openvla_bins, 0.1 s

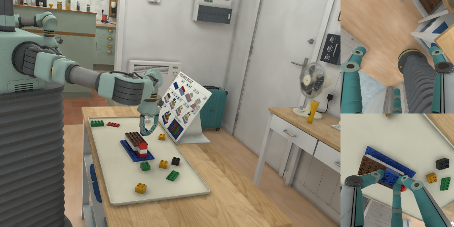R -104 81 1308, -12 93 35, 44 36 -82, 17, tips 0 -40 146, 5 2 147, -5 1 147. L -711 -304 1762, -12 93 35, 99 9 10, 142, tips 0 82 147, 71 -41 147, -71 -41 147. Base. Camera 648, 12 -93 -35

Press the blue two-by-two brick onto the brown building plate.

120 125 135 129 127 128 63 128 128 128 128 128 128 128 128 128 128 128 128 128 128 128 255 128 128 128 128 128 128 128 128 128 128 128 128
